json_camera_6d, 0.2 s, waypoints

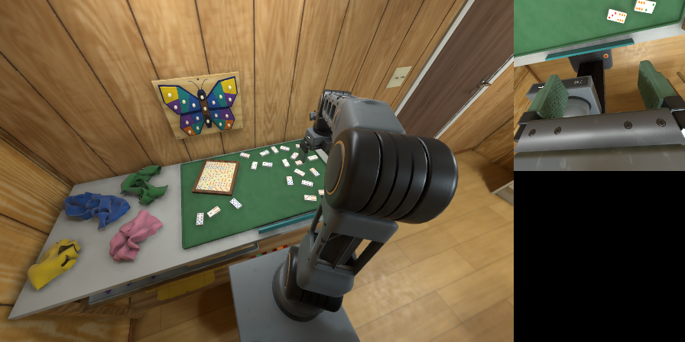R 210 -59 610, 0 67 74, 96 -21 19, 94. Base. Camera 737, 0 -67 -75
{"arm": {"position": [0.210, -0.059, 0.610], "rotation": [-0.281, -0.715, 0.640, 0.960, -0.210, 0.187], "gripper": 0.094}, "base": [0.000, 0.000, 0.000]}

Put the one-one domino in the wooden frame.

{"arm": {"position": [0.211, -0.059, 0.610], "rotation": [-0.281, -0.715, 0.640, 0.960, -0.209, 0.187], "gripper": 0.094}, "base": [0.006, 0.000, 0.027]}
